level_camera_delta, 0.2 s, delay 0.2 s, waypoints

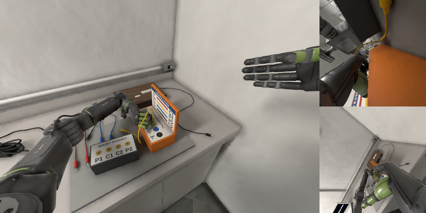R 191 81 228, -98 14 15, 19 42 89, 96, tips 15 -12 123, 21 106 124, 4 106 125, -13 107 122, -28 104 102. L -25 439 429, 98 20 -5, 5 1 100, 0, tips 17 -36 106, 19 -56 109, 7 -45 63, -10 -44 55, -22 -42 50. Base. Camera 1440, 0 63 78, 100 0 0

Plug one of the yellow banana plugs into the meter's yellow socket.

R500500500500500500500 L500498500502500499501t500497499i500503499m500500500r500501501l501500500 B500500500
